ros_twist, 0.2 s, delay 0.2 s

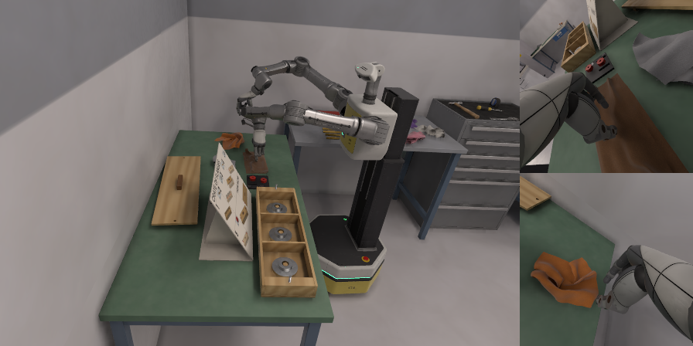R 674 -322 164, 0 0 -100, 99 -17 0, 15, tips 15 29 134, 16 73 135, 7 47 80, -11 43 71. L 620 -7 34, 0 0 -100, 2 -100 0, 23, tips 14 -23 134, 17 -78 135, 7 -47 81, -11 -43 71. Base. Camera 814 1566 866, -12 -85 -51, -99 10 7

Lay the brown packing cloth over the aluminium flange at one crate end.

right_twist: {linear: {x: 0.000, y: 0.003, z: 0.000}, angular: {x: 0.00, y: 0.00, z: 0.00}}
right_gripper: {position: 0.015}
right_thumb: {thumb_x: 0.000, thumb_y: 0.000, thumb_z: 0.000}
right_index: {index_x: 0.000, index_y: 0.000, index_z: 0.000}
right_middle: {middle_x: 0.000, middle_y: 0.000, middle_z: 0.000}
right_ring: {ring_x: 0.000, ring_y: 0.000, ring_z: 0.000}
left_twist: {linear: {x: -0.001, y: 0.003, z: 0.000}, angular: {x: 0.00, y: 0.00, z: 0.00}}
left_gripper: {position: 0.023}
left_thumb: {thumb_x: 0.000, thumb_y: 0.000, thumb_z: 0.000}
left_index: {index_x: 0.000, index_y: 0.000, index_z: 0.000}
left_middle: {middle_x: 0.000, middle_y: 0.000, middle_z: 0.000}
left_ring: {ring_x: 0.000, ring_y: 0.000, ring_z: 0.000}
cmd_vel: {linear: {x: 0.000, y: 0.000}, angular: {z: 0.00}}
